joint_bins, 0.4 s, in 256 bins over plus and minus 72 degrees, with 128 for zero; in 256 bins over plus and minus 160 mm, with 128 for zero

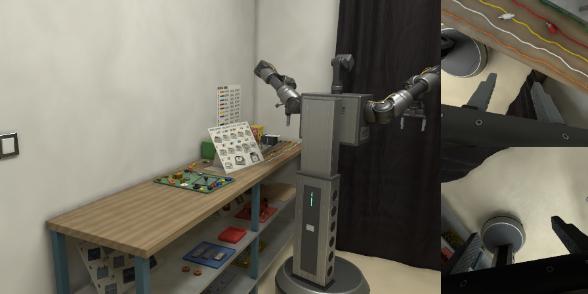R joints 124 27 -125 91 -72 30 149, 569 -275 256, 0 0 -100, 0 -100 0, 110. L joints -4 126 -3 133 -59 21 78, 323 482 236, 0 0 -100, 88 48 0, 55. Torso joints 764. Base. Camera -1922 -929 612, 72 66 -20, 68 -73 0

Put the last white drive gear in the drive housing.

128 128 128 129 128 128 129 255 129 128 127 129 128 128 128 128 128 94 126 139
